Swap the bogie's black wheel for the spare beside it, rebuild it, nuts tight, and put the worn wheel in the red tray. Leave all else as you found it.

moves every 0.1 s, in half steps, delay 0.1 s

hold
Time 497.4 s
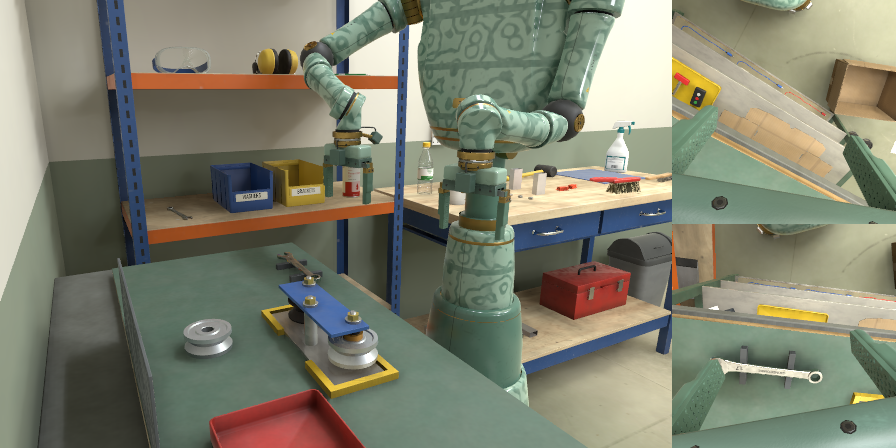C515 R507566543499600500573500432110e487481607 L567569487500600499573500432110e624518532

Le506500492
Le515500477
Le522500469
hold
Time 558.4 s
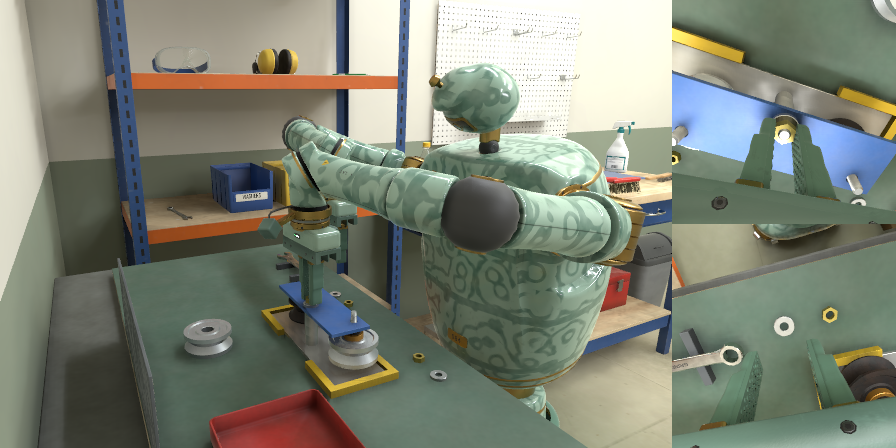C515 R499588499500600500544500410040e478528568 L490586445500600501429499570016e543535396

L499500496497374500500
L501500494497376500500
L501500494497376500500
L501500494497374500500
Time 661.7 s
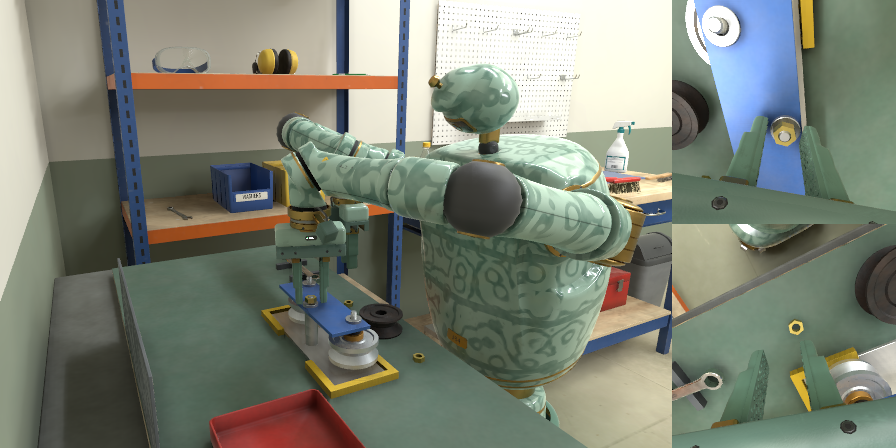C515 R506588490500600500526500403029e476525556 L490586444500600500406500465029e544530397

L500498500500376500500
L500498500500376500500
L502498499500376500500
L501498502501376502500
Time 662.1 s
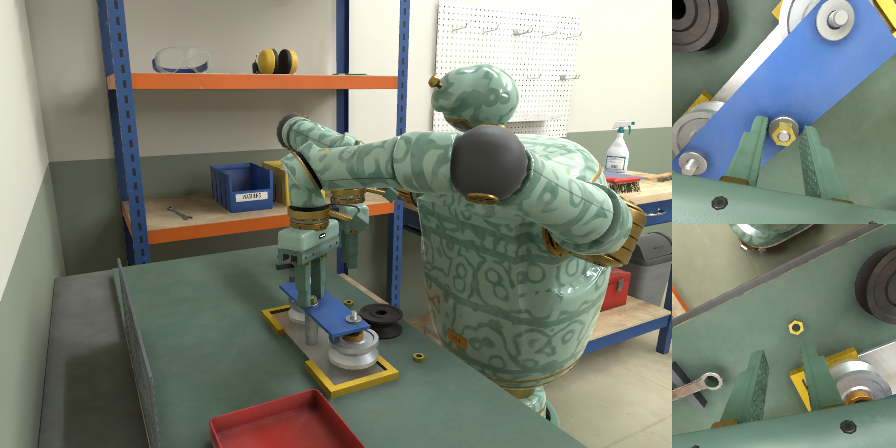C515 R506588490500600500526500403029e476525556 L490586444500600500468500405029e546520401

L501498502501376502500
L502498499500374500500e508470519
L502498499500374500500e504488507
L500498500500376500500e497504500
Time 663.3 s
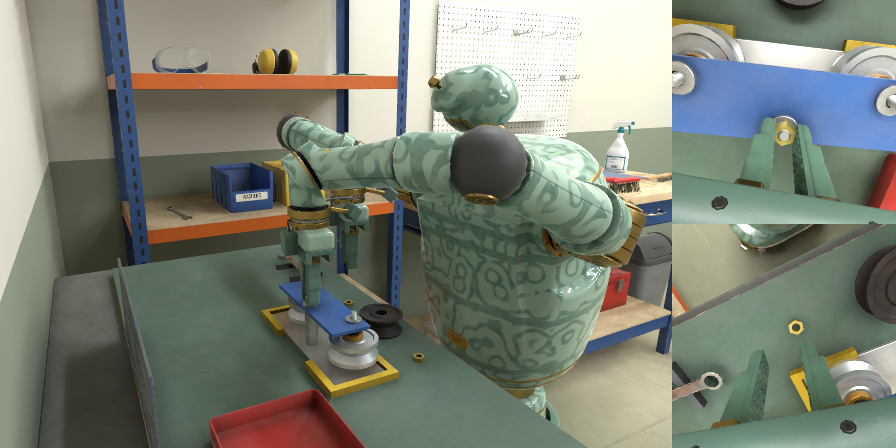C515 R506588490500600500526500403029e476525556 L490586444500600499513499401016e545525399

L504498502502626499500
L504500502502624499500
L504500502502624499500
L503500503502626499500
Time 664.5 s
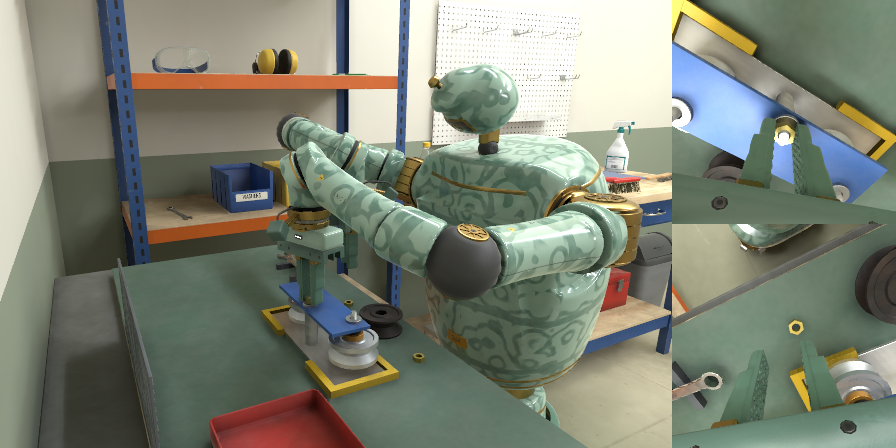C515 R506588490500600500526500403029e476525556 L490587444500600500445500584016e539554397

L501500502503626500500e500502500
L501500502502598499500
L503498503500550500500
L503498503500514500500
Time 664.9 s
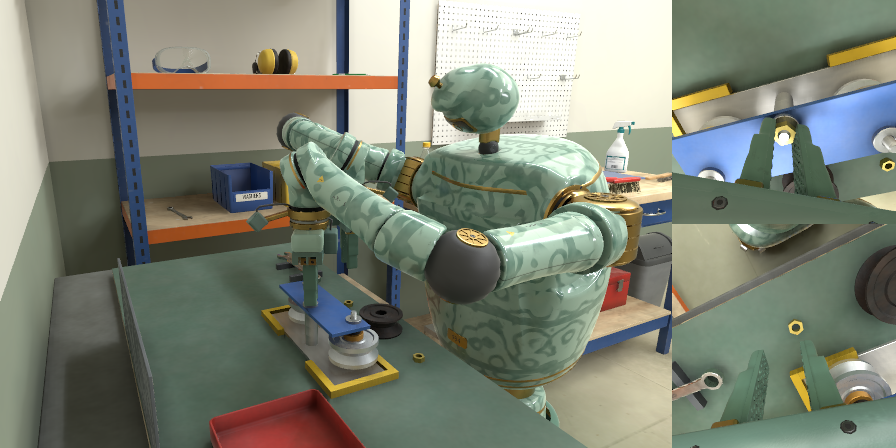C515 R506588490500600500526500403029e476525556 L490587444500600500509500600016e539555397

L503498503500502500500
hold
L503498503500472500513
L503498503500424500500
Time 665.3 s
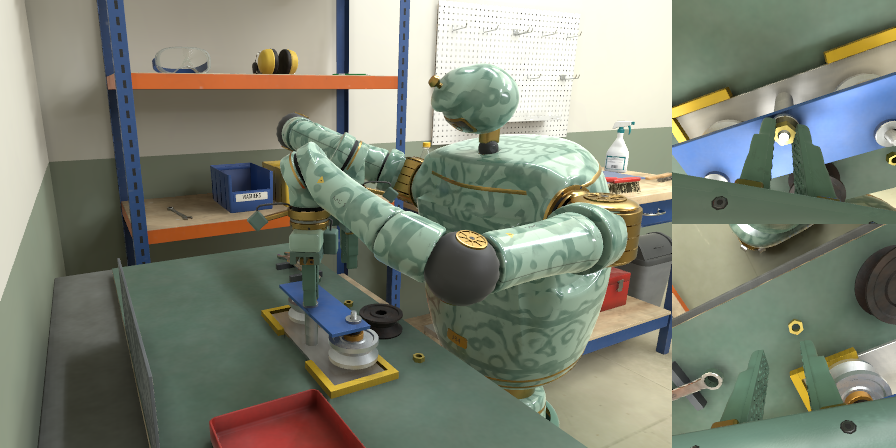C515 R506588490500600500526500403029e476525556 L490587444500600500504500600030e539554397

L500498500500388500500
L500498500500376500500
L502500499500374500500
L502498499498376501500
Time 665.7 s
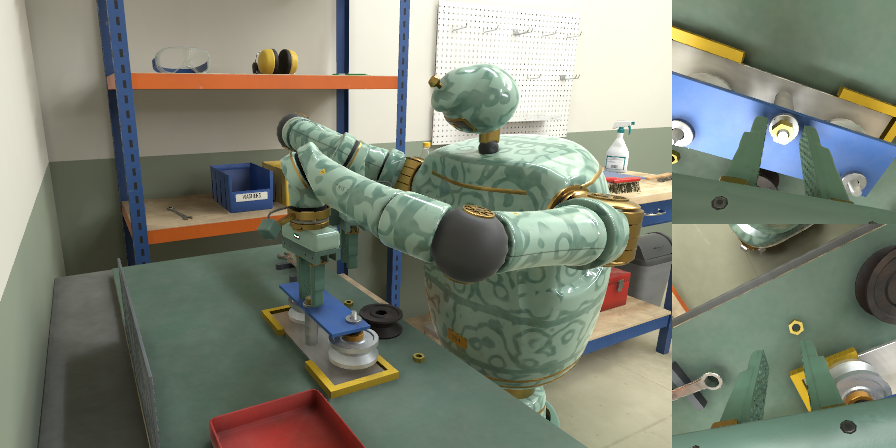C515 R506588490500600500526500403029e476525556 L490587445500600500428500569029e541544396

L500498500498376501500
L500498500500376500500
L500498500500374500500
L503498500500376500500
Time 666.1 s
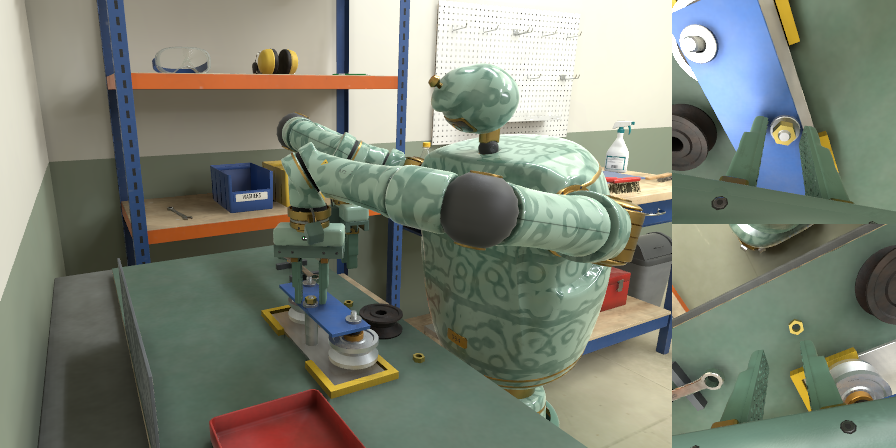C515 R506588490500600500526500403029e476525556 L490587444500600500401500487029e543533397

L503498500500376500500
L501498502500376500500
L500498500500374500500
L500498500498376501500
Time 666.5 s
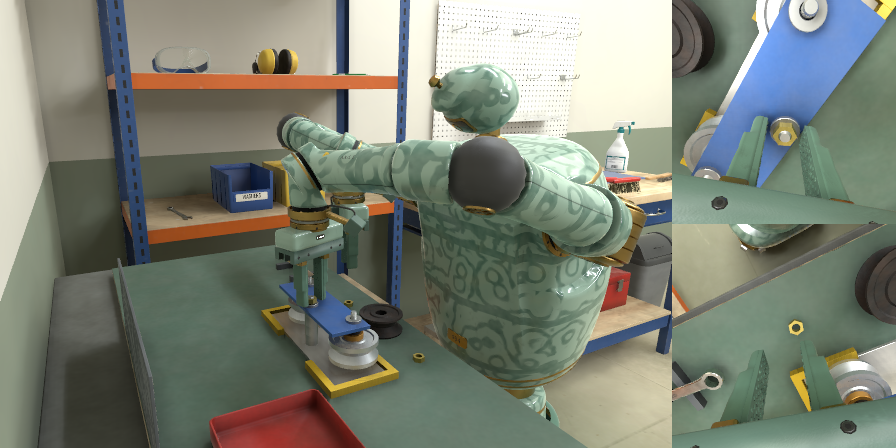C515 R506588490500600500526500403029e476525556 L490587444500600500448500414029e545523400

L502498499498376501500
L503498500500376500500
L501498502501374502500e507472518
L500498500501374502500e504488507
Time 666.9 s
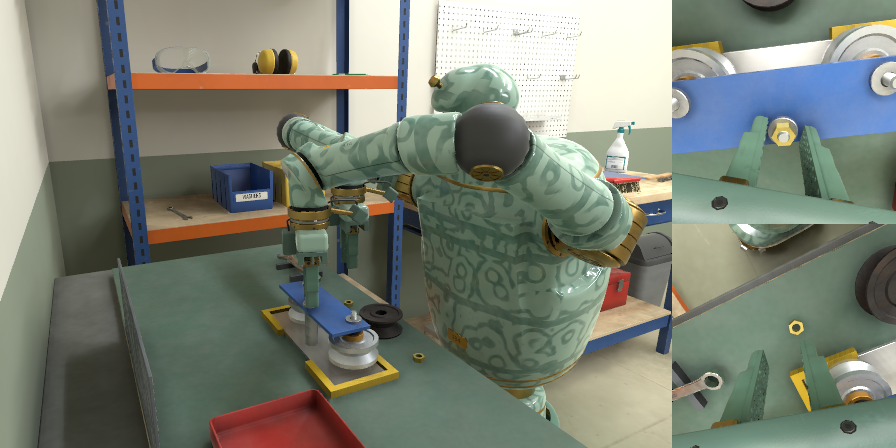C515 R506588490500600500526500403029e476525556 L490587445500600500535500406029e547515405

L502498499500376500500e503494503
L502498499500376500500e500500500
L501500502498428501471
L501500502500520500500
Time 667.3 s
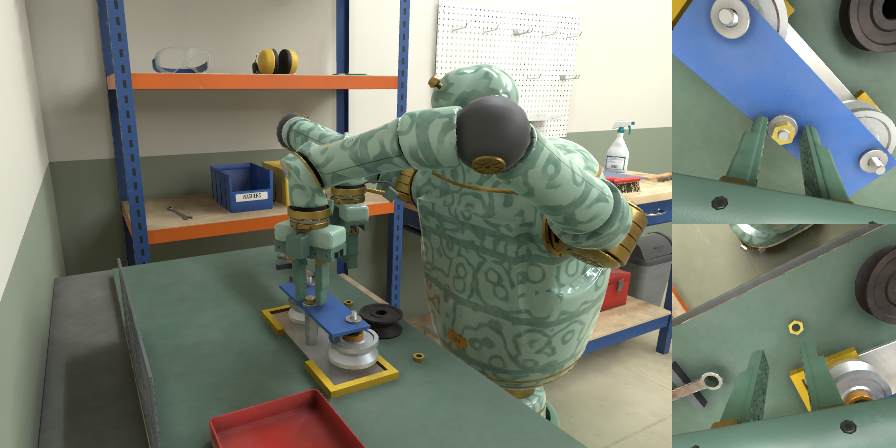C515 R506588490500600500526500403029e476526556 L490587444500600500590500457019e547515405

L501500502500590500500
L501500502502616499500
L501500502500620500500
L501500502500620500500
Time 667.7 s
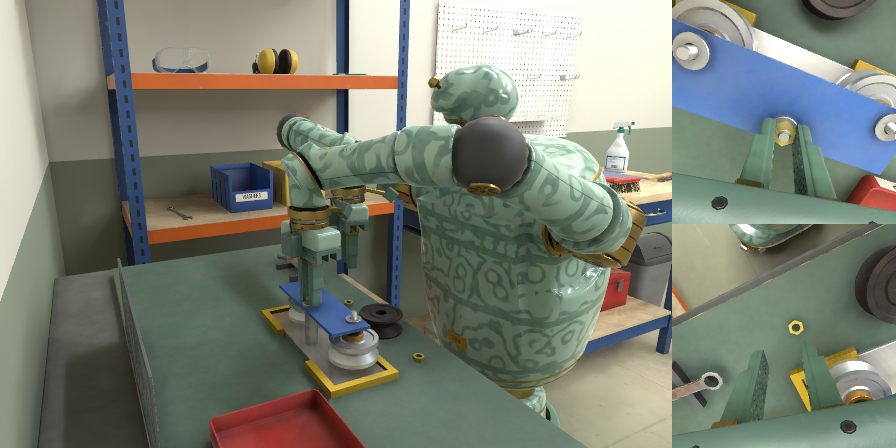C515 R506588490500600500526500403029e476526556 L490587444500600500539500408016e545523400

L501500502502620499500
L501500502502620499500
L501500502502618499500
L501500502502618499500
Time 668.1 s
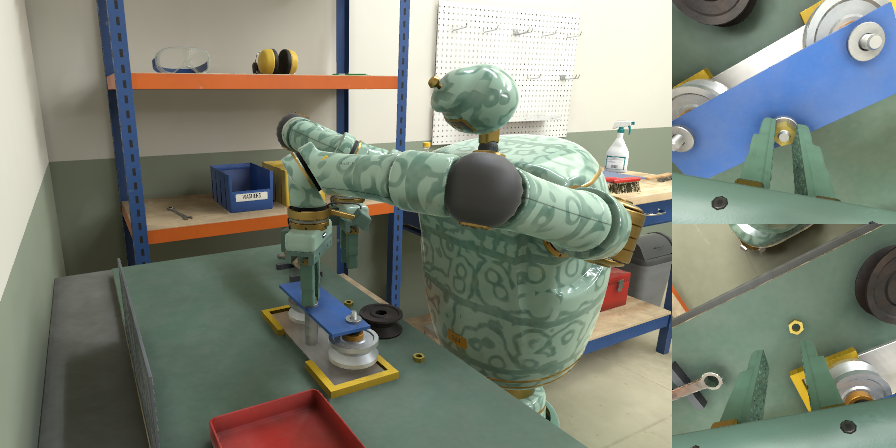C515 R506588490500600500526500403029e476526556 L490587444500600500456500410016e543532397

L503500503502618499500
L503500503503618500500
L503500503503618500500e489552499
L503500503500620500500
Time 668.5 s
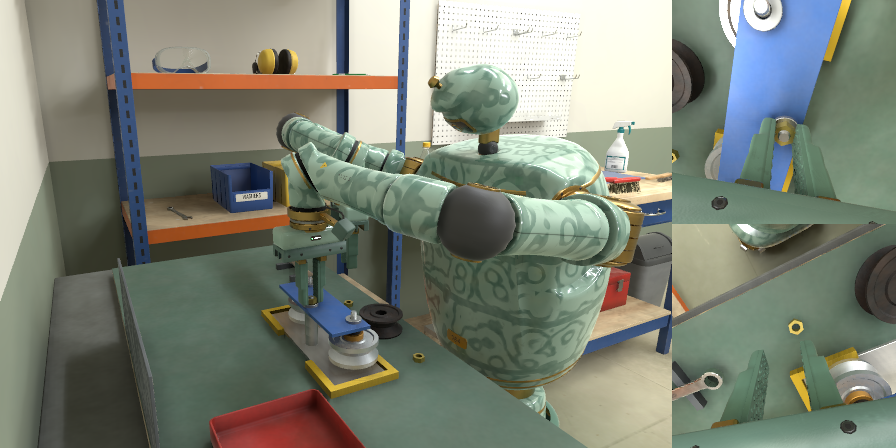C515 R506588490500600500526500403029e476525556 L490587444500600500404500474016e542542395

L503500503500620500500
L503500503500618500500e491550505
L503500503502618499500
L503500503502618499500e494534508
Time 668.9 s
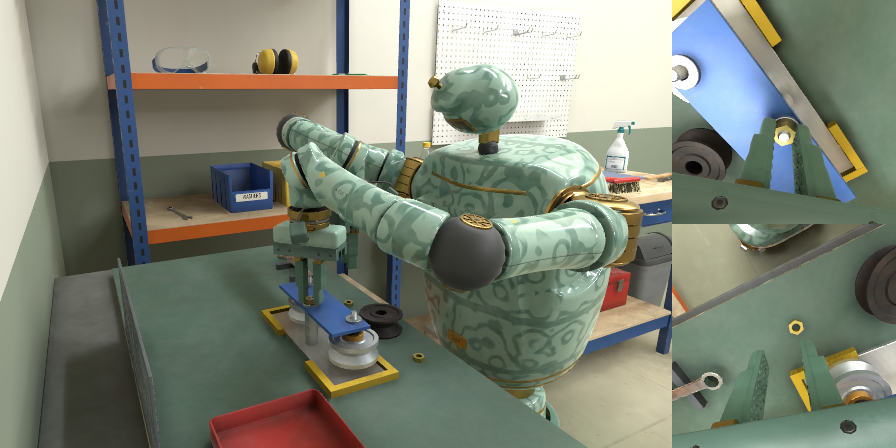C515 R506588490500600500526500403029e476526556 L490587444500600500417500555016e540552397

L503500503503620500500e498518504
L503500503501620502500e500506500
L503500503500618500500e500502500
L503500503502618499500e500500500
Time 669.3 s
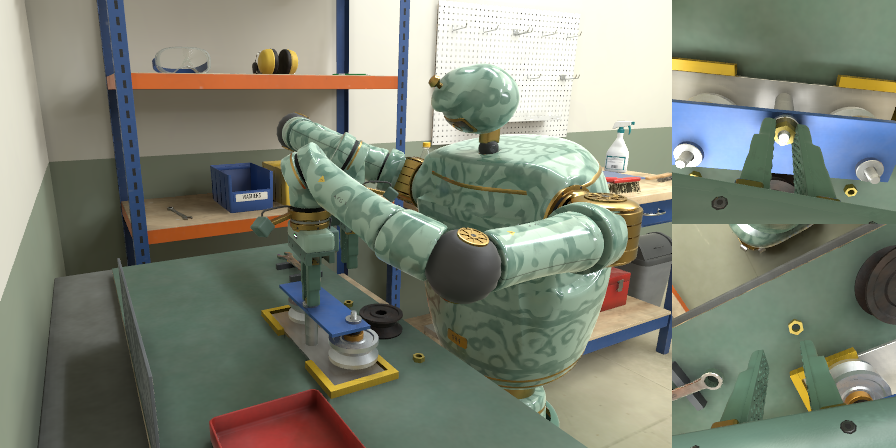C515 R506588490500600500526500403029e476526556 L490587444500600500487500599016e539554397

L503500503502618499500e500500500
L503500503500618500500e500500500
L503500503500620500500e500502500
L503500503500620500500e500500500
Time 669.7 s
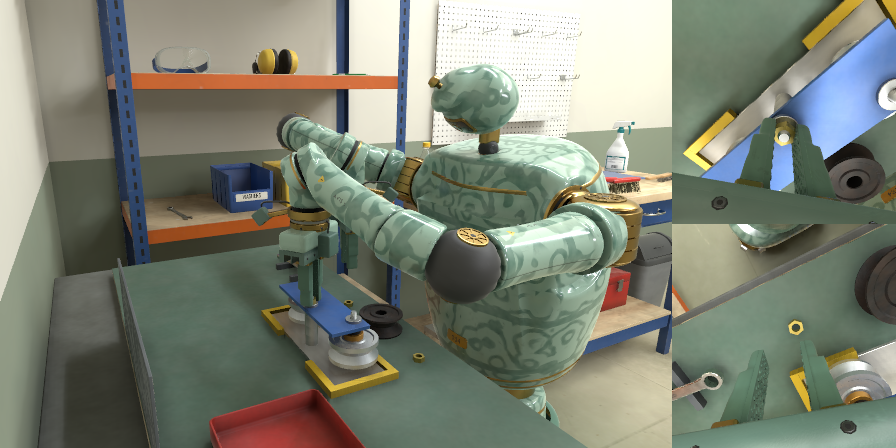C515 R506588490500600500526500403029e476525556 L490587444500600500565500576016e539554397

L503500503500594500500
L503500503502550499500
hold
hold
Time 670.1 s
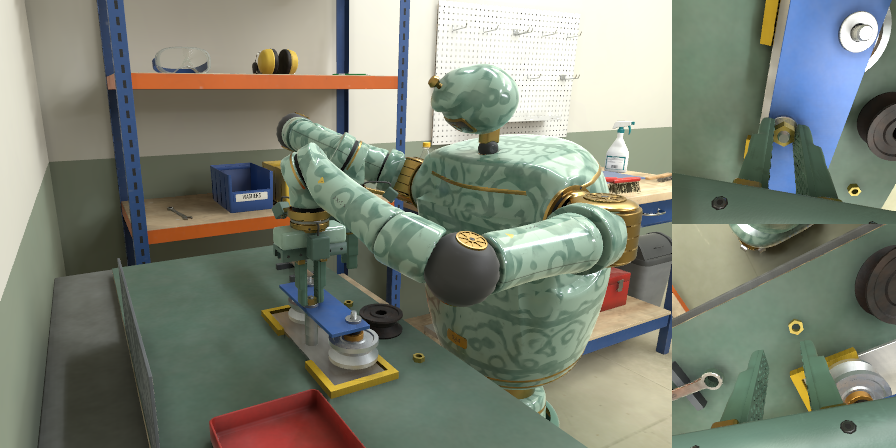C515 R506588490500600500526500403029e476525556 L490587444500600500591500542018e539555397

hold
L503500503500500500511
hold
hold
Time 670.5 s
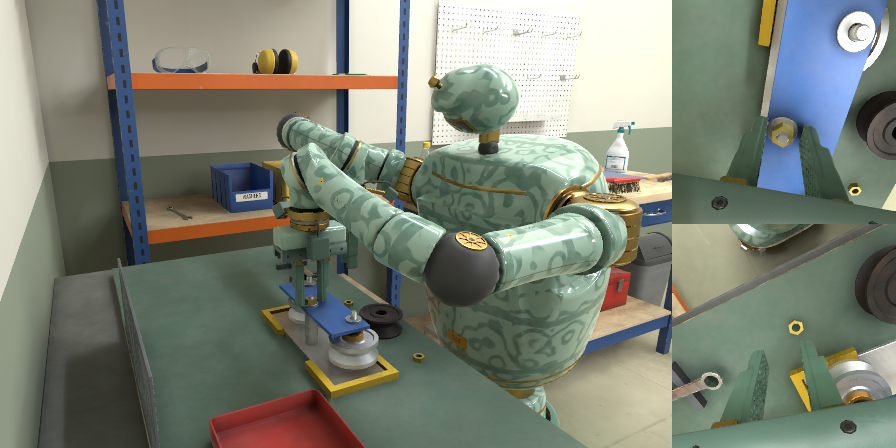C515 R506588490500600500526500403029e476525556 L490587445500600500591500541029e539555397

L502498499
R500512497 L503484497
R500538490 L509456498
R501560486 L521450494500478500500
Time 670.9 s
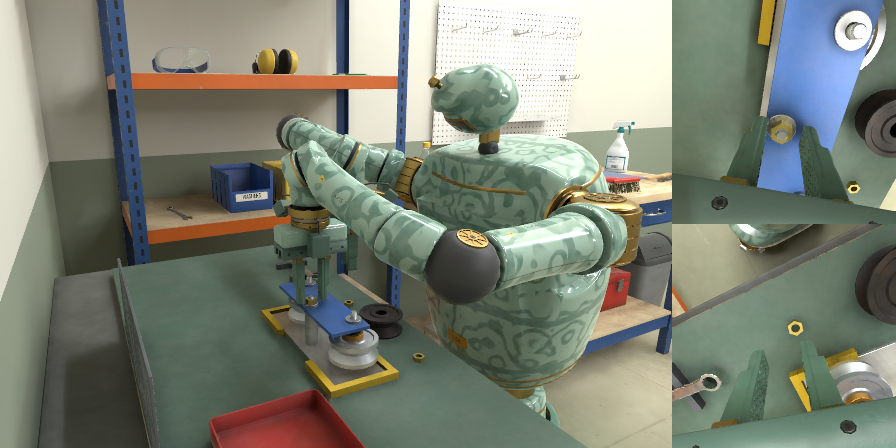C515 R506591489500600500526500403029e475527554 L490583444500600500591500542029e539552397

R502566483 L535466489500440500500
R501552486 L548488486500410500500
R502524493 L558500486500398500500
L563508485499396498500
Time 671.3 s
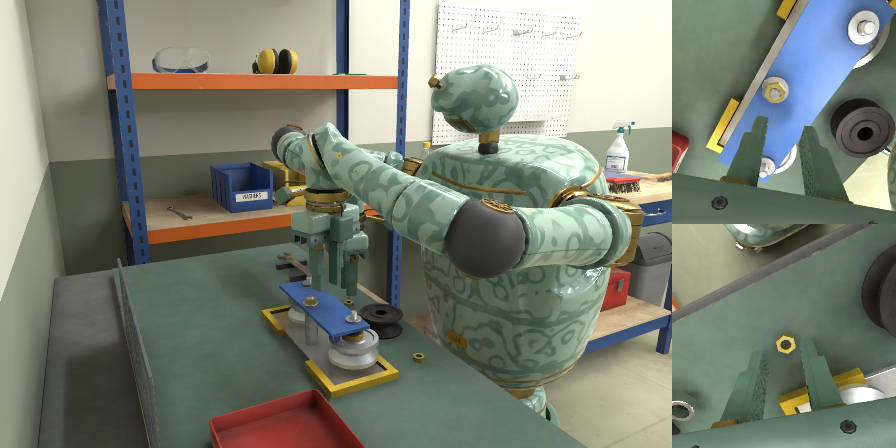C515 R506602486500600500526500403029e473533550 L499579442499600500556500583029e546541390

R503498500 L563510485499398498500
L560514485500398500500
L559518483500398500500
L557522484502398499500
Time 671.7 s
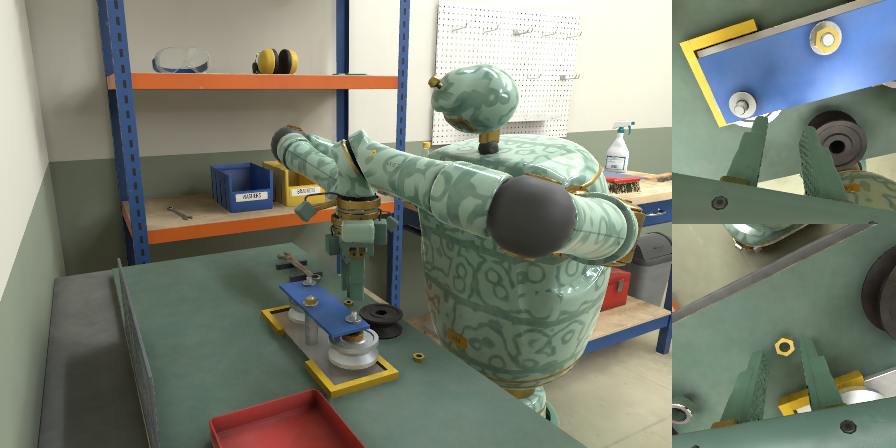C515 R507602486500600500526500403029e473533550 L512583439499600500486500599029e556533382

L555526486502398499500
L551532487500398500500
L548536486500396500500
L547540488500396500500
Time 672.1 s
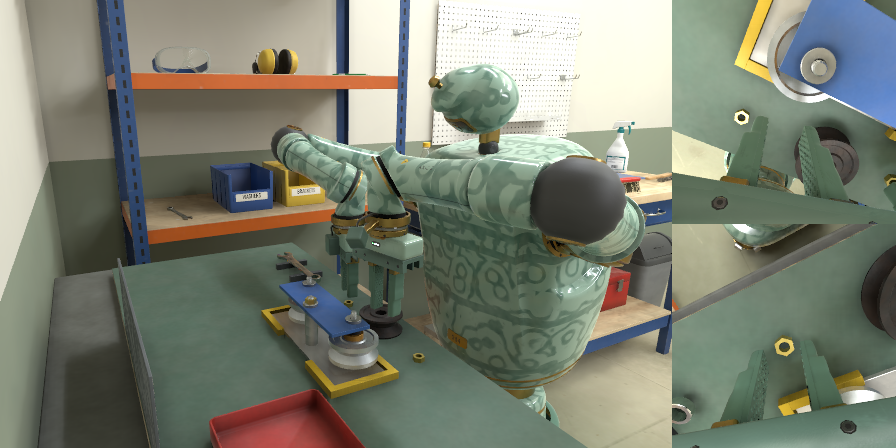C515 R507601486500600500526500403029e473533550 L523589436499600500423499563029e565528378

L547542488499398498500
L547544488499398498500
L545542489500400500500
L535532492500422500500
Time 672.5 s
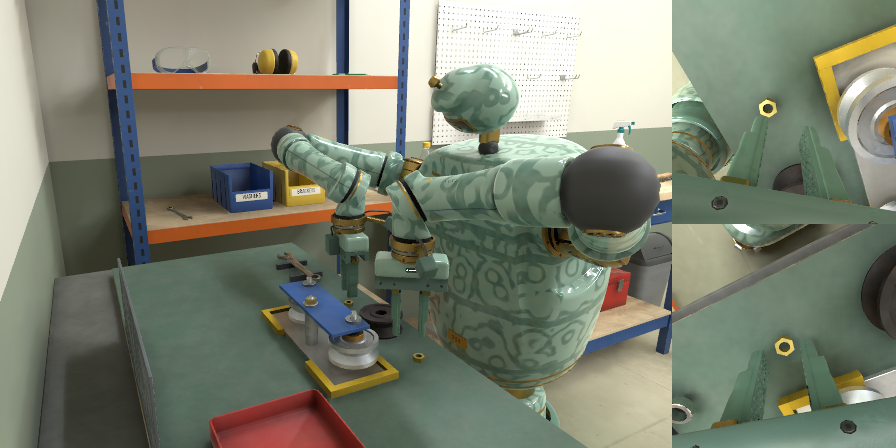C515 R507601486500600500526500403029e473533550 L532599433500600500400500495029e571526376

L517516496500460500500
hold
L500498500
hold
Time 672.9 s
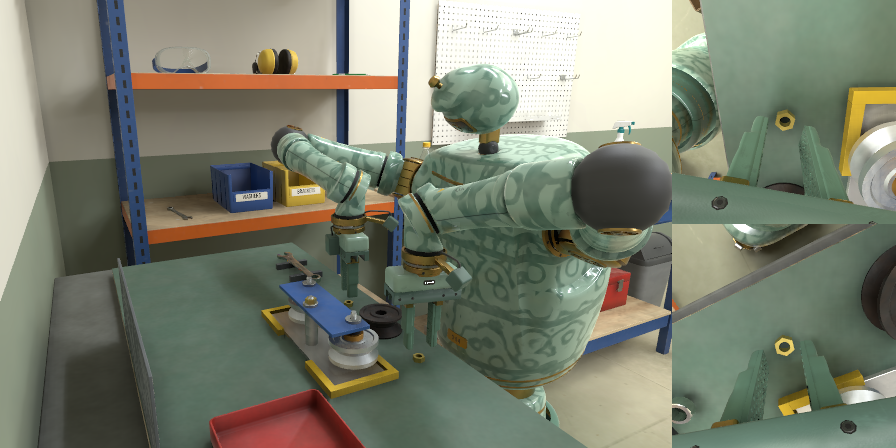C515 R507601486500600500526500403029e473533550 L534601433500600500402500478029e572525375

hold
R498512501 L501512502
R497526500 L501524502500502500500
R497530500 L501530502
R500526500 L500526500
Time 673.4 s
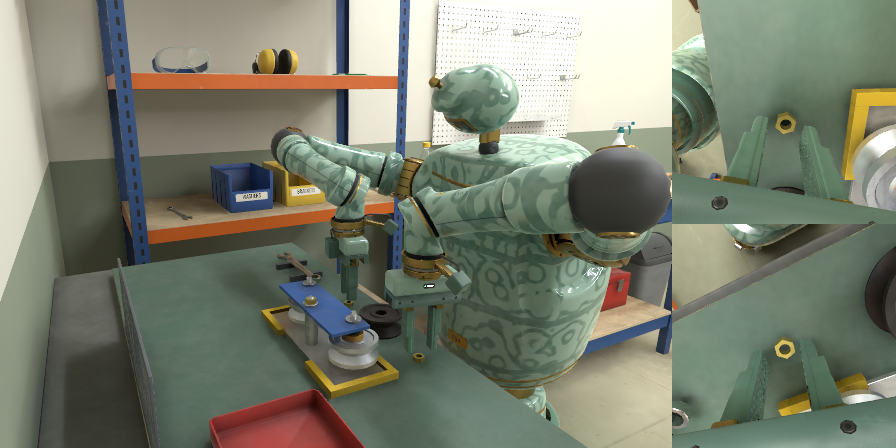C515 R506605486500600500526500403029e472535549 L534604433500600500402500479029e571528375

R501516502 L501516502
hold
hold
hold
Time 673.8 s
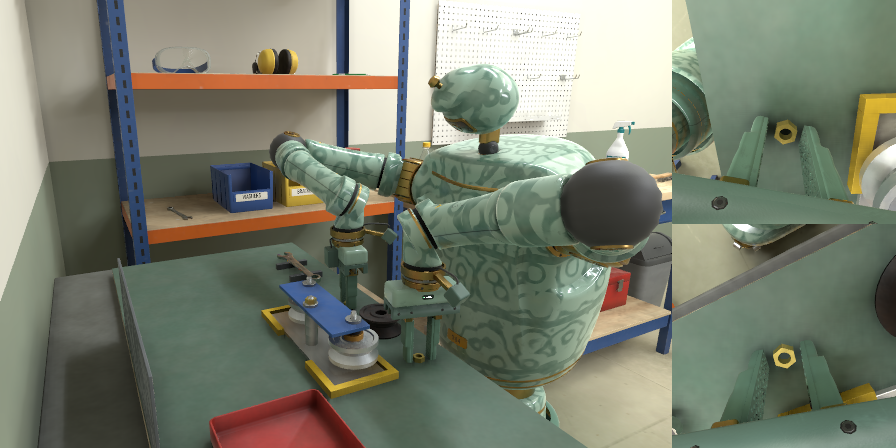C515 R506608486500600500526500404029e472536549 L534607433500600500402500479029e570529375

R500498500500500500471 L500498500500500500471
hold
hold
R503500500
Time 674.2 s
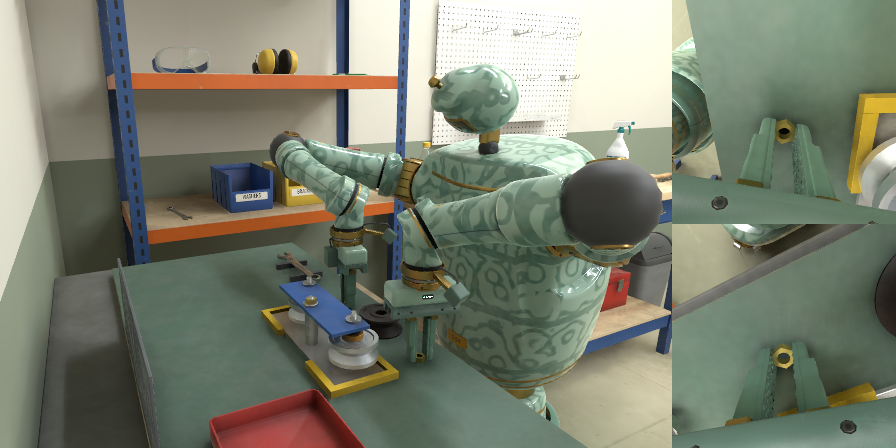C515 R506608486500600500526500404016e472536549 L534607433500600500402500479016e570529375

hold
hold
hold
R499474498 L497472500500498500500
R493448495500498500500 L490446498500488500500
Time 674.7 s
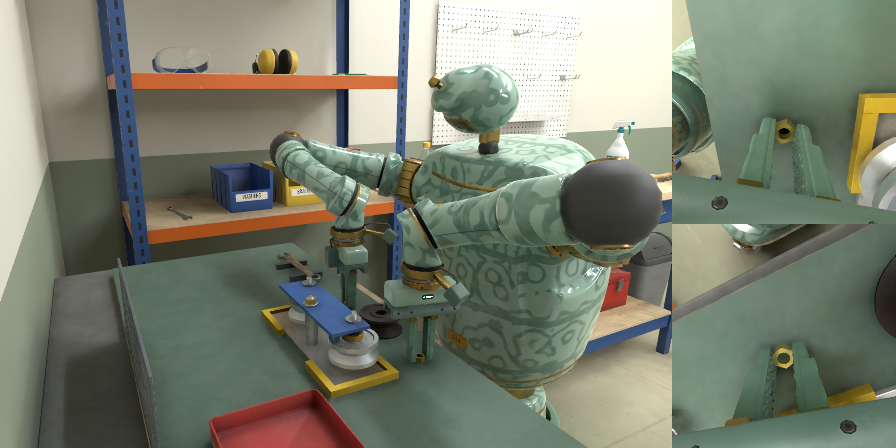C515 R506608486500600500526500404016e472535549 L534606433500600500402500479016e570528375

R485432484498480501500 L482438497500454500500
R474428472500458500500 L473448496500420500500
R463426461500444500500 L465454495500400500500
R455426454500438500500 L462456495500396500500
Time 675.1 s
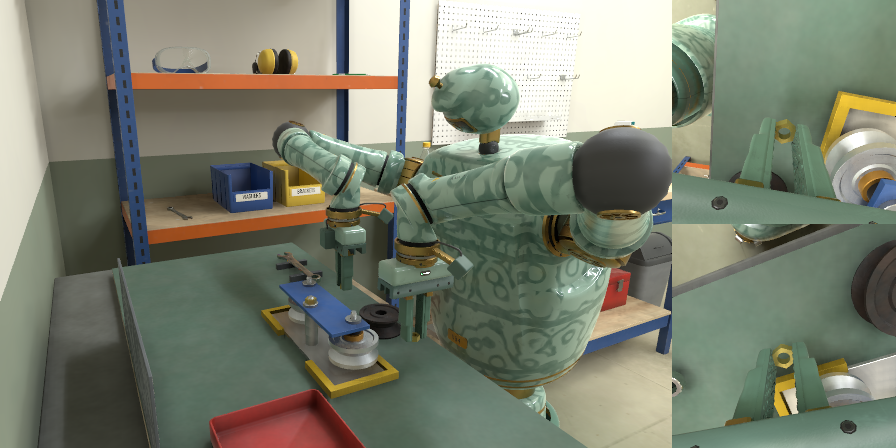C515 R502594482500600500544500410016e475527548 L529595432500600500418500443016e573517379

R451430450498434501500 L461456496500398500500
R450436448497436500500 L459458495498398501500
R454448453497444500500 L457460494498398501500e494466531
R461460459498454501500 L457460494500396503500e491484520
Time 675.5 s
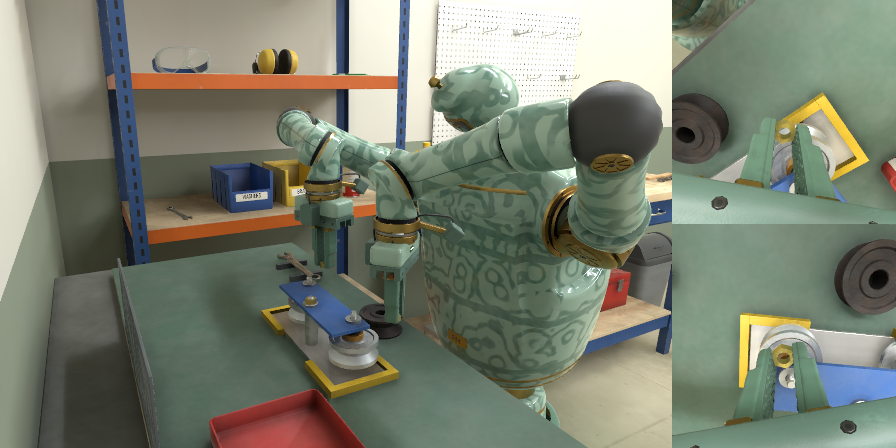C515 R492580471501600500579499438016e478520542 L521586431500600500479500402016e572508387

R477476475498472501500 L457462494501396502500e486494514
L457464494501396502500e483496514
L455464496500398500500e479500515
L458468496498404501500e477504513
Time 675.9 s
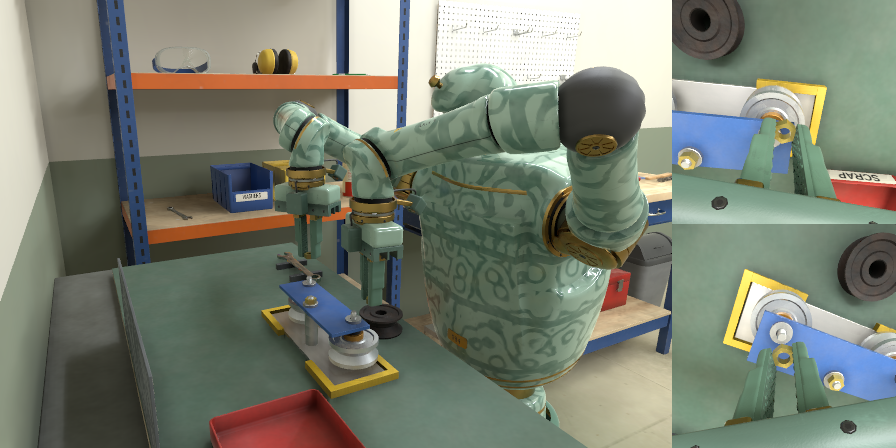C515 R487576467500600500588500452016e479518540 L512578430500600500551500414016e568507390

R500500500 L473480496498438501500e484508505
L490492498e494506499
Le499502498
hold
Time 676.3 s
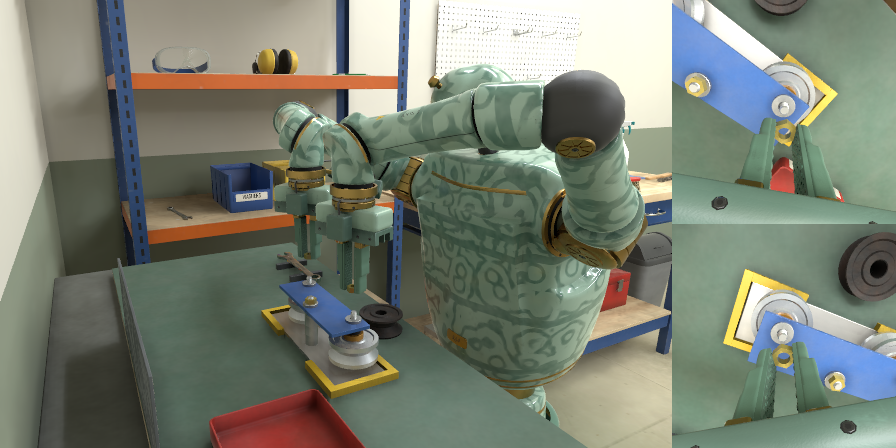C515 R487576467500600500588500452016e479518540 L507575429500600500578500438016e566508390

hold
R500518500 L501518502
R497536500 L503536503
R497540500 L503540503
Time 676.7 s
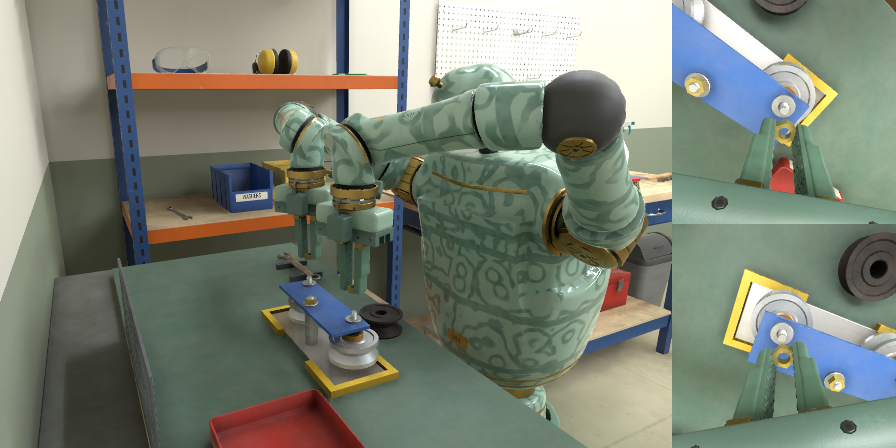C515 R487578467500600500588500452016e478520540 L507577429500600500578500437016e565509390

R498532501 L503532503
R501524502 L501522502
R501518502 L501516502
L501510502
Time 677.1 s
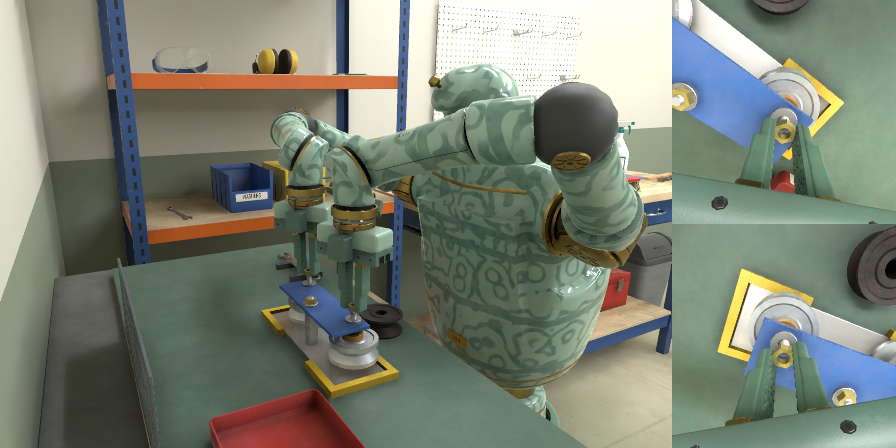C515 R487585467500600500588499452016e477523539 L507584429500600500578500437016e564511389

R500502500
hold
hold
R500504500501550502500 L501502502502548499500
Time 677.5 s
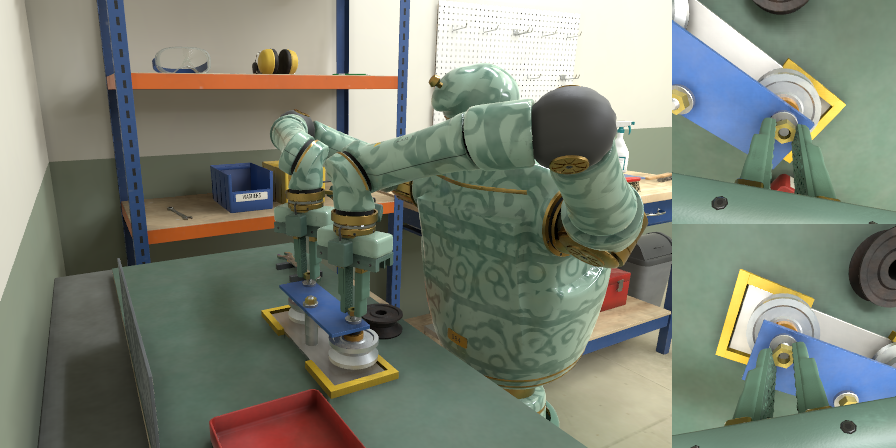C515 R487585467501600500588499452016e477523539 L507585429500600499578500437016e564512389

R500506500501600502500 L501506502502598499500
R500506500503624500500 L501506502502624499500
R500500500502624499500 L501504502499626498500
R500500500502624499500 L503504500499626498500
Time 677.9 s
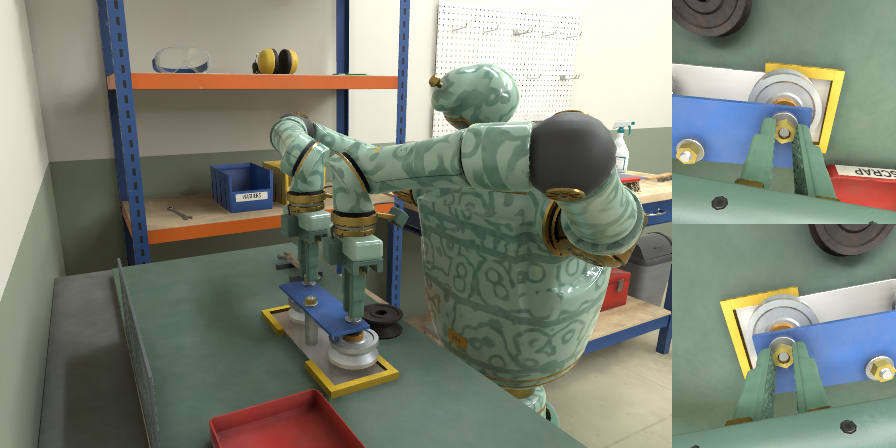C515 R487586467500600500528500404016e476525539 L507585430500600500512500401016e562521384

R500500500502626499500 L503504500502626499500
R500500500503626500500 L503504500502626499500
R500500500503626500500 L503504500500626500500
R500500500503624500500 L503504500499628498500
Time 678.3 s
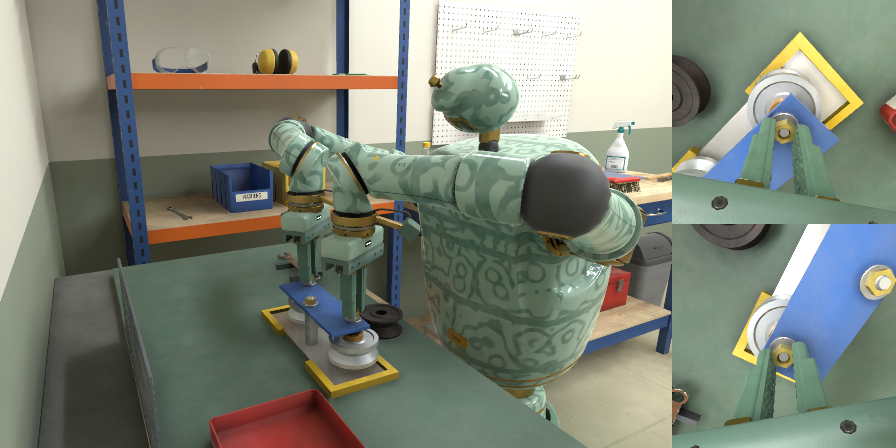C515 R487586467500600500443500418016e475527539 L507585430499600500430500429016e560531380

R500500500500626500500 L502504499499628498500
R499500498501626502500 L502504499500626500500
R499500498503626500500 L502504499500626500500
R499500498503626500500 L500504500502626499500
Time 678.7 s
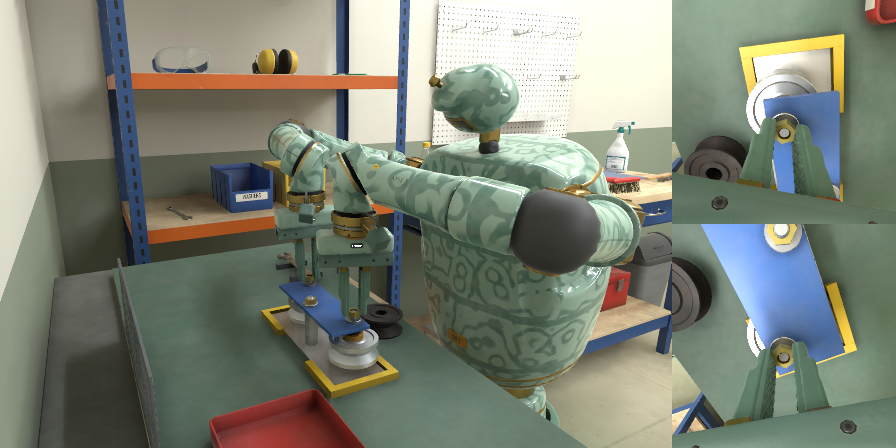C515 R487586467500600500400500494016e474529539 L507585430500600500401500510016e558540379

R499500498500626500500 L500504500500626500500e486556501
R497500500500624500500 L500504500500626500500
R497500500503624500500 L500504500500628500500
R497500500503626500500 L500504500500628500500e491534505
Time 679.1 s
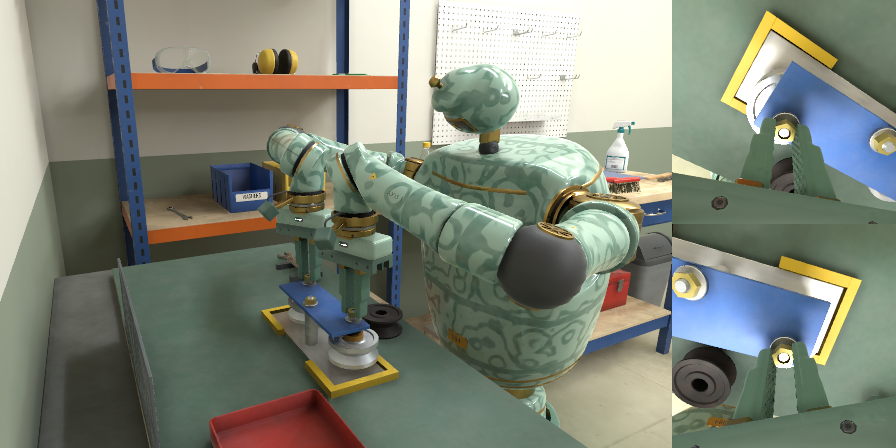C515 R487586467501600500432500574016e473532539 L507585429500600500446500584016e555550380

R497500500503626500500 L500504500500626500500e495518504
R497500500501626502500 L498504501500626500500e500504500
R497500500501610502513 L498504501500610500513e500502500
R497498500500526500500 L498502501502528499500
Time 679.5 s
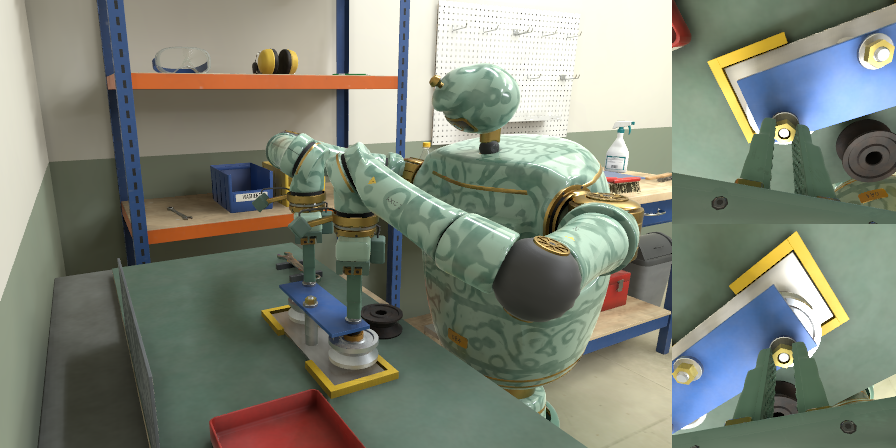C515 R487586467500600500512500599030e473536539 L507585429500600500528500596026e555552380

R498498501500434500500 L498498501500436500500
R501496502498384501500 L503494500500386500500
R503496500498376501500 L503496500498376501500
R503498500497376500500 L502498499500374500500
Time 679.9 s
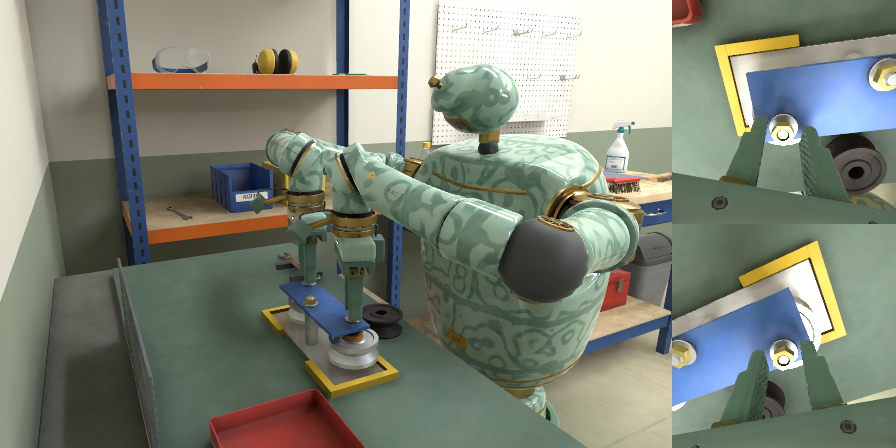C515 R487586467500600500451500587029e473533539 L507585430500600500467500594029e557543379

R500498500497374500500 L500500500500374500500
R501500502498374501500 L501498502500376500500
R503498500498374501500 L501498502498376501500
R500498500497374500500 L502498499498376501500
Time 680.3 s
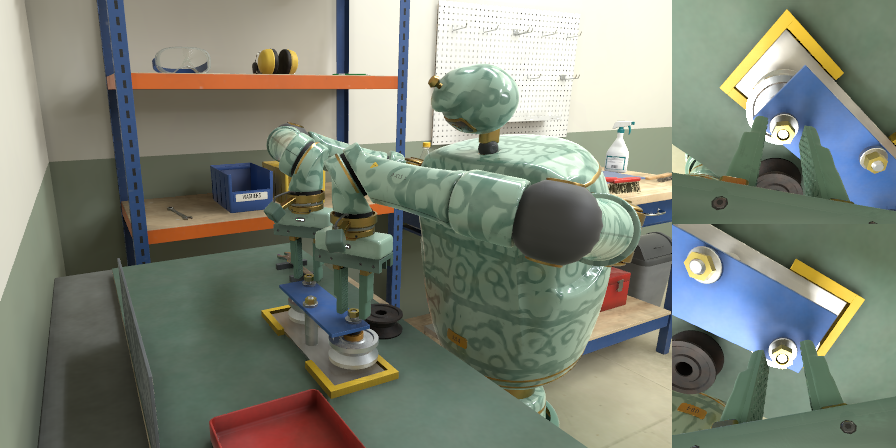C515 R487586467500600500401500516029e474529539 L507585430500600500406500533029e559533380

R500498500497376500500 L502498499500376500500
R500500500498376501500 L501498502500374500500
R503500500498374501500 L501498502500374500500
R503500500497374500500 L500498500498376501500
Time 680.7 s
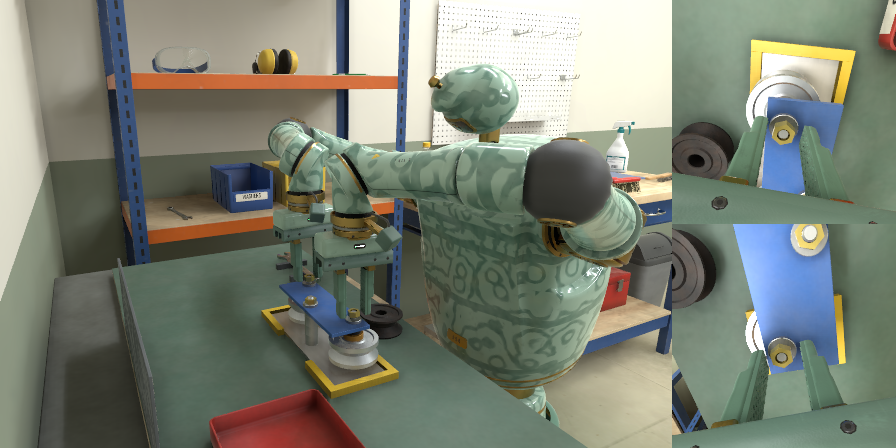C515 R487586467500600500426500433029e475527539 L507585430500600500416500446029e561523383

R501498502497374500500 L500498500498376501500
R501498502498376501500 L501498502500376500500
R500498500498376501500 L503498500501376502500
R502500499498374501500 L502498499501374502500
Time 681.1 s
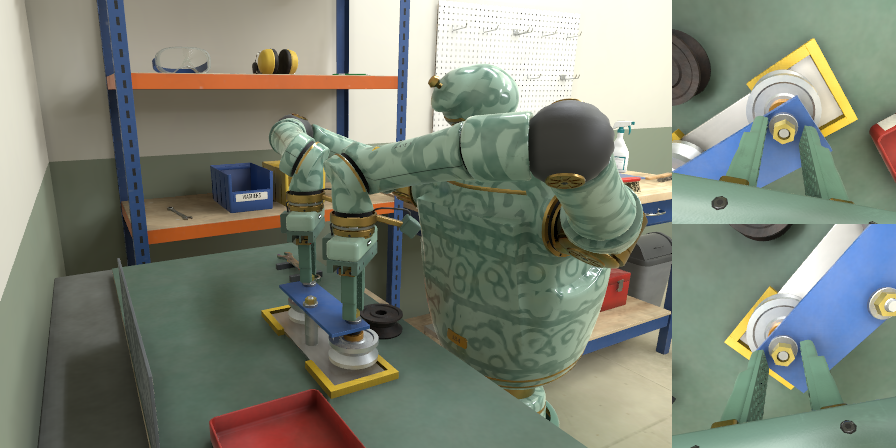C515 R487586467500600500506500400029e476525539 L507585430500600500489500401029e563513388

R503498500497374500500 L502500499500374500500e505472519
R501498502497374500500 L500500500500376500500e501492507
R500500500498392501471 L501500502498392501471e499506496
R500500500500474500500 L501498502500474500500
